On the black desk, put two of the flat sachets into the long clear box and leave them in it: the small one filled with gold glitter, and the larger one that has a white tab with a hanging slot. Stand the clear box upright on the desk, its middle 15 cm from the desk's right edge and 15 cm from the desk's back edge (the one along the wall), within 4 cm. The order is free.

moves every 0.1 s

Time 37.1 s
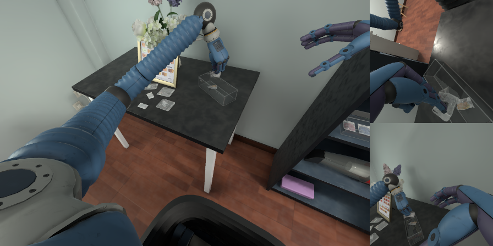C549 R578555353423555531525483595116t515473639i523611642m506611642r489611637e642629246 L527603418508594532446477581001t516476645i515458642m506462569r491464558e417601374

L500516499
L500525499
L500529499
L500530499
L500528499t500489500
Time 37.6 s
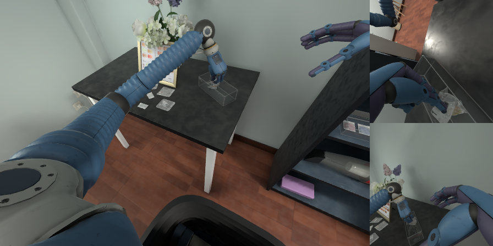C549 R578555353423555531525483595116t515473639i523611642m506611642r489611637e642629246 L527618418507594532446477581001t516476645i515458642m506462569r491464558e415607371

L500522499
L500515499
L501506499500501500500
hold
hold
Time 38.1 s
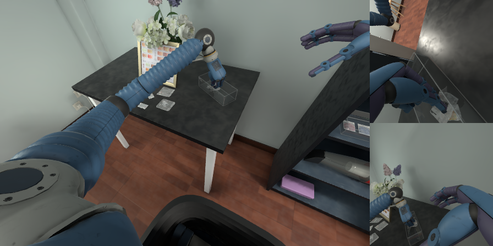C549 R578555353423555531525483595116t515473639i523611642m506611642r489611637e642629246 L527624418508594532447477582001t516476645i515459642m506462569r491464558e414610369

hold
hold
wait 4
L501497499t500491500i502508496m500501498r500500501
Lt499500500i500492499m500503503r500502505
L501497498t499510500i499476500m500505507r500503509
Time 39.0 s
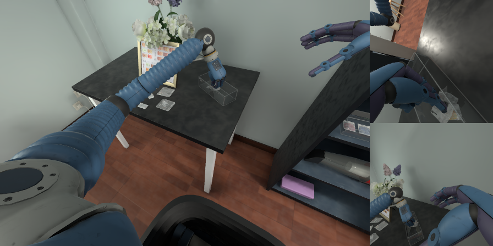C549 R578555353423555531525483595116t515473639i523611642m506611642r489611637e642629246 L528624418508594532447477582001t516476645i516457642m506463570r491465560e414609369

L500495498t499513499i499471500m500502507r500501508
L500486499t499510499i500479500m500500504r500501507
R499499500 L499475500500499500500m501500503r500502504
R493504506499504497500 L498463500m501500503
R485510515497508494500 L493455500500498500500
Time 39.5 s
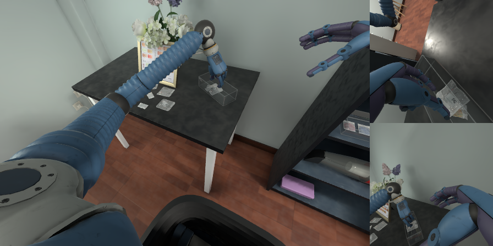C549 R577556354424557532527483595116t515473639i523611642m506611642r489612637e642629247 L527615418507594532446477581027t517488644i515428642m507466575r491469570e415606371

R474516526495513491500 L480458502500493499500t498501500m500500503
R466522534493517489500 L465467505501488499500m500500503
R462525538492519487500 L454480506501485498500e459490492
R461526540492520486500 L451490507502483498500m500500503
R460526541493520486500 L449494508502483498500
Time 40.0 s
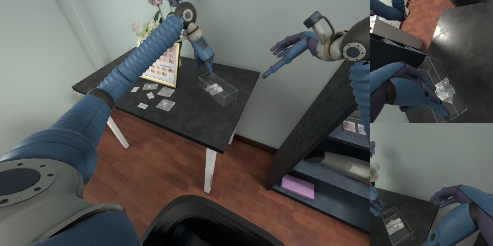C549 R562570373449575543551487585116t515473639i523611642m506611642r489612637e634622266 L508601421502594535429477567028t516489644i515428642m506465577r491469570e399599369

R460527542493520486500e467481552 L449494507502483498500
R460527542492520486500e480458551 L449493507502482498500
R460527542492520486500e490434552 L449494507501482498500m500500502
R463527541492520486500e479437552 L448493507501483498500
R465532540493519487500e456464549 L449495507502483498500
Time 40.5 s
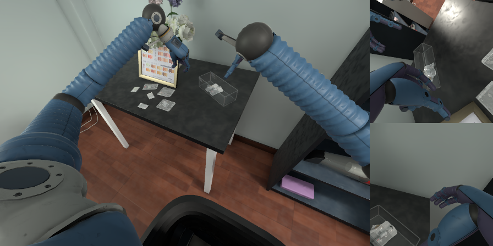C549 R543587396486589543575482563116t515473639i523611642m506611642r489612637e622599293 L480599426494593537411479540028t516489644i515428642m506465578r491469570e373594357

R469536536494515490500e450488538 L451495507502484498500
R475539530496511492500e456500525 L455495507502485499500
R486534520498506496500e470507513 L465494505501488499500
R493525511e483510504 L476494502501491499500
R499514504500500500500 L488497500
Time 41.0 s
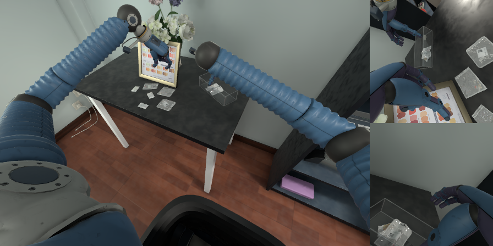C549 R533605410504593537583476551116t515473639i523611642m506611642r489612637e605597304 L459597429488592537403481516028t516489644i515428642m506465578r491469570e355584345

R499503500 L495497500
L499499499
hold
hold
L501497499
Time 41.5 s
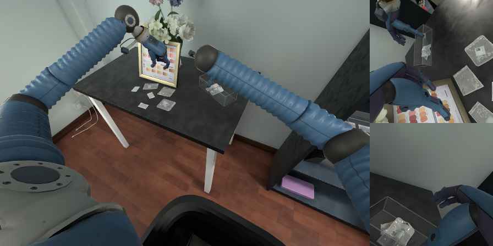C549 R533607410504593537582476551116t515473639i523611642m506611642r489612637e604598304 L458597429488592537403481515028t516489644i515428642m506465578r491469570e354583345

hold
R502496498 L500498499500499500500
R501496497
hold
hold
L501498498
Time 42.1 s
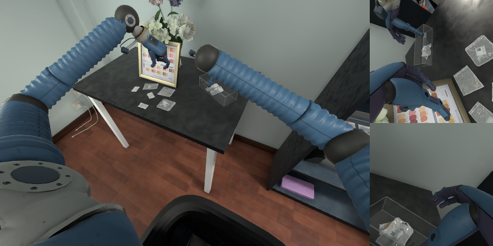C549 R533606410504593537583476551116t515473639i523611642m506611642r489612637e605598304 L458597430487592537403481514028t516489644i515428642m506465578r491469570e354583345

R500499499t500501501i500499500m500499500r500499500
R499504501t500504502i500495500m500495500r500495500
R498510503
R497517504t500505502i500495500m500495500r500495500
R496521505i500495500m500495500r500495500e492508501
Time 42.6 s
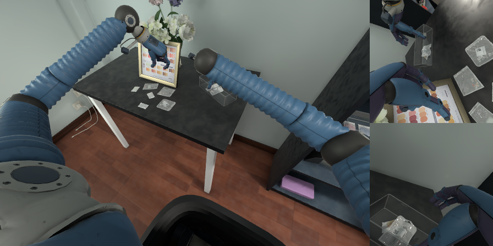C549 R532611411504593537583476551113t515477640i523605642m506606642r490606637e603600303 L458597429487592537403481514028t516489644i515428642m506465578r491469570e354583345

R496521506t500506501i500495500m500495500r500495500
R498519505i500495500m500495500r500495500
R498515504t500503500i500495500m500495500r500495500 L500497499
R499511502t500503499i500495500m500495500r500495500
R500505500t500503500i500495500m500495500r500495500
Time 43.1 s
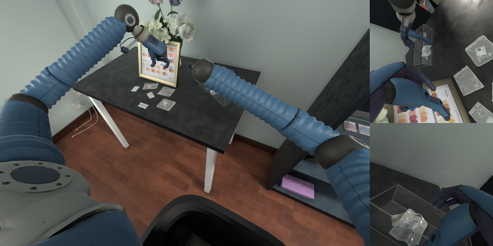C549 R531621414504593537583476551097t515485642i523597642m506597642r490598637e601604303 L458597429487592537403481514028t516489644i515428642m506465578r491469570e354583345

Rt499503501i500495500m500495500r500495500
Rt499503502i500495500m500495500r500495500
Rt500503500i500495500m500495500r500495500
R500498499i500495500m500495500r500495500
Rt500504499i500501500m500495500r500495500
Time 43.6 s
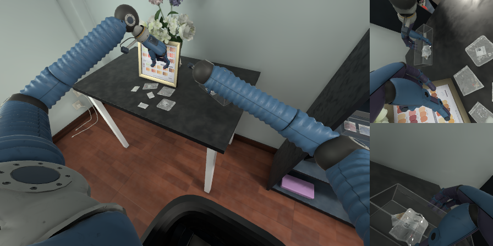C549 R531622414504593537583476551086t515488644i523589642m506589642r490589637e601605303 L458597429487592537403481514028t516489644i515428642m506465578r491469570e354583345

Rt500506498i500502500m500495500r500495500
Rt500510504i500495500m500498499r500501500
Rt499516507i500489500m500494499
Rt499521507i499485499m500491498r500498500
R500498499500500500500t499518504i499485499m500490499r500497500
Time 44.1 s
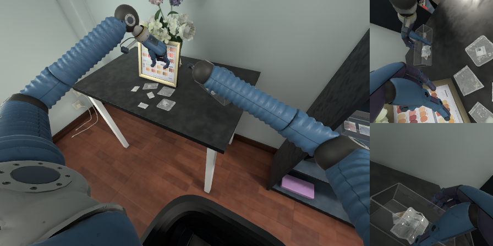C549 R531622414504593537583476551086t515491644i523592642m506591642r490592638e601604303 L458597429487592537403481514028t516489644i515428642m506465578r491469570e354583345

R500497499t500514503r500496500
R500494499
R500490499r500496499
R500485499e498491505
R500481498
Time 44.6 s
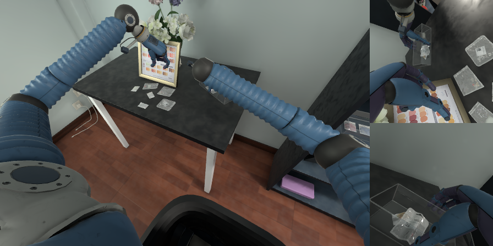C549 R530619415504593537582476551084t514491645i523591642m506590643r489590637e601603303 L458597429487592537403481514028t516489644i515428642m506465578r491469570e354583345

R501481498e499487506
R501484498e500486506
R501488499e500489505
hold
hold
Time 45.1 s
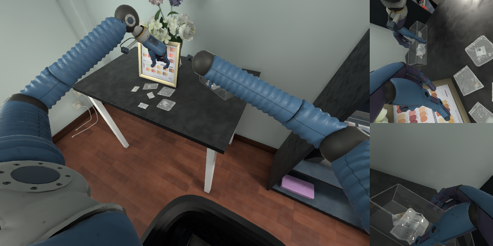C549 R531613414504593537583476551084t514491644i523591642m506590642r489590637e602597305 L458597429487592537403481514028t516489644i515428642m506465578r491469570e354583345

hold
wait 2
R500498499
R499498499
hold
hold
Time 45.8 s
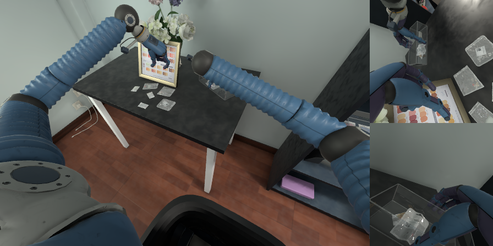C549 R530613415504593537583476551085t514491644i523591642m506590642r489590637e602597305 L458597429487592537403481514028t516489644i515428642m506465578r491469570e354583345

hold
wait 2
R505497505
R510497513
R516497520
R519498525e498489505
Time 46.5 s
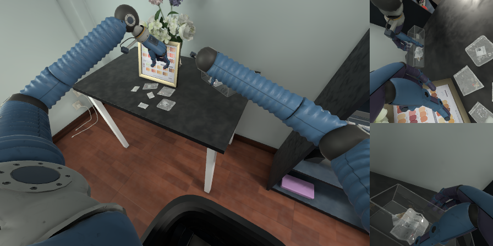C549 R535613422504593537583476551085t514490644i523590642m506590643r489590637e602596306 L458597429487592537403481514028t516489644i515428642m506465578r491469570e354583345

R523498531e502474509
R526497534e501471510
R527500534e500471509
R524505531e498470509
R518510523e497475508
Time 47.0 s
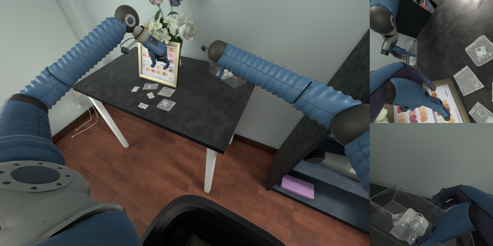C549 R548616440505593537583476551085t514490644i523590642m506590643r489590637e604582310 L458597429487592537403481514028t516489644i515428642m506465578r491469570e354583344

R511514513e496484506
R506514505e495493505
R503508501e496495503
R501504499e495497503
hold
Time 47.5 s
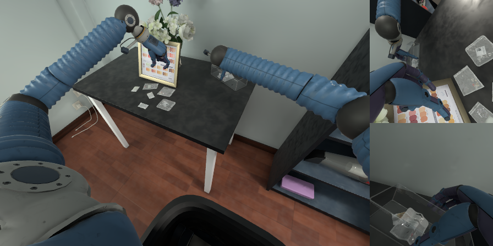C549 R550622442504593537583476551085t514490644i523590642m506590643r489590637e604576311 L458597429487592537403481514028t516489644i515428642m506465578r491469570e354583344

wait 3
Rt501510502i500490499m500494499r500497500
Rt500503501i500497500m500498500r500499500
Rt500501500i500501500m500501500r500501500
Rt500500499
Rt500501498i500501500m500501500r500501500
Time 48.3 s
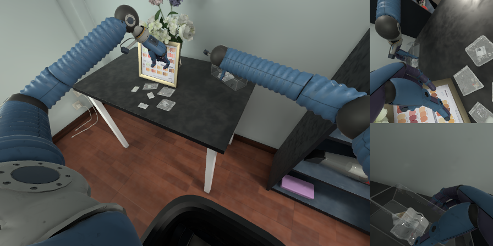C549 R550622442504593537583476551092t514486642i523593642m506592643r489592637e604576311 L458597429487592537403481514028t516489644i515428642m506465578r491469570e354583344

R500495498t500502499m500501500r500501500
R501490496t500500499i500501500m500502500r500503500
R502483494t500495499i500506500m500507499r500508500
R504473492t500490498i500510500m500512499r500512500
R504466488t501489497i500512500m500512500r500512500e507485500
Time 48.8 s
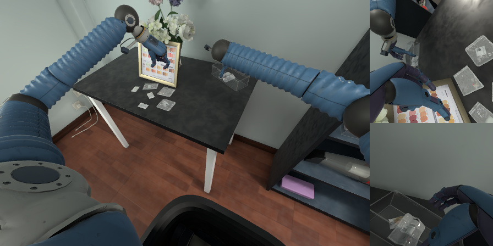C549 R551613440504593537583476551111t514478640i523603642m506604642r489604638e607573310 L458597429487592537403481514028t516489644i515428642m506465578r491469570e354583344

R504461481i500510500m500510500r500510500e512482497
R504458473e516484494
R503461464e520487491
R501468458e521491490
R501473459e519493490 L501498499
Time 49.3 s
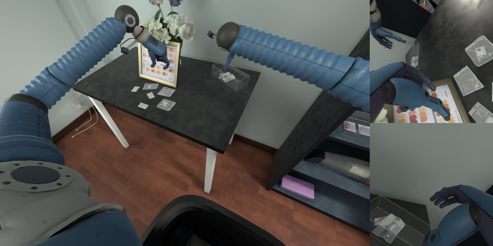C549 R552594423504592538582475551116t515473639i523611642m506611642r489612638e618565305 L458597429487592537403481514028t516489644i515428642m506465578r491469570e354583345

R501477463e515494491
R500481470e510495494
R499486478e505497497
R500493488
hold
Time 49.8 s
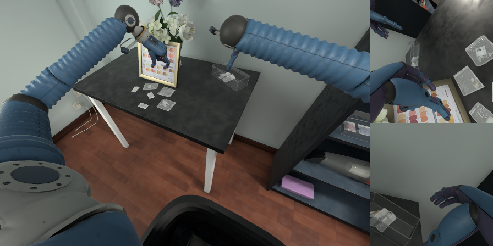C549 R552588412504593537583476551116t515473639i523611642m506611642r489612638e625562301 L458597430487592537403481514028t516489644i515428642m506465578r491469570e354583345

hold
hold
hold
hold
hold
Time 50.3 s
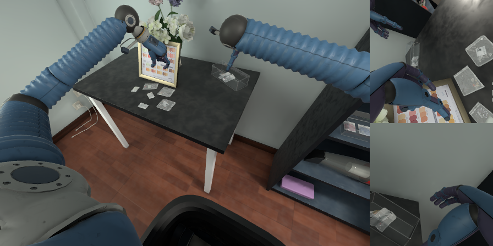C549 R552588412504593537583476551116t515473639i523611642m506611642r489612638e625562301 L458597430487592537403481514028t516489644i515428642m506465578r491469570e354583345

hold
hold
